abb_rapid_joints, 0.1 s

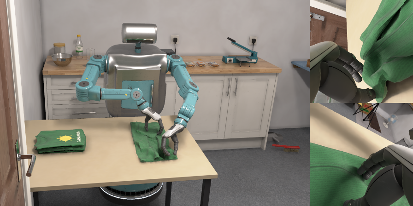R joints 88 23 -87 104 59 -59 29, 493 32 27, -1 -2 -100, 55 83 -3, 55, tips 15 12 124, 21 82 126, 4 82 125. L joints 85 7 -62 36 83 -44 -68, 761 64 32, 46 4 -88, -28 96 -10, 26, tips 15 -27 125, 21 -67 125, 4 -67 125. Torso joints 205. Base. Camera 2232 -377 856, -91 22 -35, 21 98 5
T_ROB_R: MoveAbsJ [87.7,22.6,-86.8,104.1,59.4,-58.9,29.0], vmax, fine, tool0;
T_ROB_R: g_MoveTo 54.7;
T_ROB_R: Set_thumb [14.9,12.1,124.4];
T_ROB_R: Set_index [21.1,81.8,125.6];
T_ROB_R: Set_middle [4.3,81.9,125.3];
T_ROB_L: MoveAbsJ [84.6,7.0,-62.5,35.5,82.5,-43.7,-67.8], vmax, fine, tool0;
T_ROB_L: g_MoveTo 25.5;
T_ROB_L: Set_thumb [15.2,-26.7,124.7];
T_ROB_L: Set_index [20.9,-67.3,125.2];
T_ROB_L: Set_middle [4.1,-67.2,125.2];
Set_torso [205.0];
Set_base [0.0,0.0,0.0];

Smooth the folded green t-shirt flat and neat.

T_ROB_R: MoveAbsJ [87.0,22.5,-87.1,103.8,58.6,-58.4,29.1], vmax, fine, tool0;
T_ROB_R: Set_thumb [15.1,12.2,124.4];
T_ROB_R: Set_index [21.1,82.0,125.6];
T_ROB_R: Set_middle [4.3,82.0,125.3];
T_ROB_L: MoveAbsJ [83.9,6.2,-61.9,33.7,82.9,-42.9,-69.6], vmax, fine, tool0;
T_ROB_L: g_MoveTo 25.8;
T_ROB_L: Set_thumb [15.2,-26.4,124.7];
T_ROB_L: Set_index [20.9,-67.2,125.2];
Set_base [-0.1,0.0,0.0];
